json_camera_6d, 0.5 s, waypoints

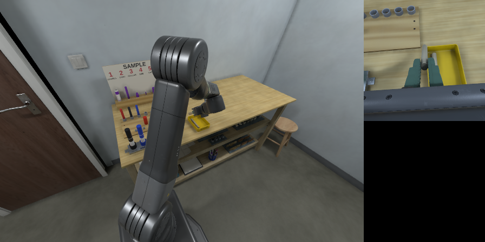R 87 -59 836, -33 7 94, 90 -29 34, 12. Base. Camera 1471, 0 -76 -65
{"arm": {"position": [0.087, -0.059, 0.836], "rotation": [-0.294, -0.955, -0.030, 0.896, -0.286, 0.340], "gripper": 0.012}, "base": [0.000, 0.000, 0.000]}

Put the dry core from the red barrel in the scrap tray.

{"arm": {"position": [0.163, -0.041, 0.893], "rotation": [-0.214, -0.946, -0.244, 0.895, -0.289, 0.339], "gripper": 0.011}, "base": [0.000, 0.000, 0.000]}
